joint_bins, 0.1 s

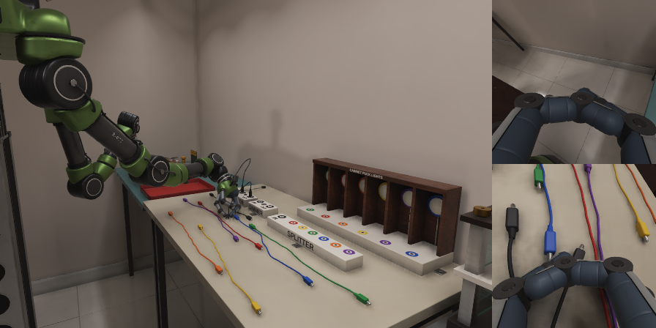R joints -30 40 49 134 93 9, 600 -87 3, -35 -74 -57, -91 13 39, 0, tips 0 -10 145, 12 -22 97, -12 11 143. L joints 34 6 135 148 102 -57, 287 567 175, -54 62 -57, 84 37 -39, 0, tips 0 11 145, 12 21 98, -12 -25 146. Torso joints 552. Base. Camera 82 -1140 419, 48 86 -19, 87 -49 0

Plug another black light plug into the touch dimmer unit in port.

128 128 129 128 128 128 0 128 128 128 128 128 128 128 128 128 128 128 128 128 128 128 0 128 128 128 128 128 128 128 128 128 128 128 128 128
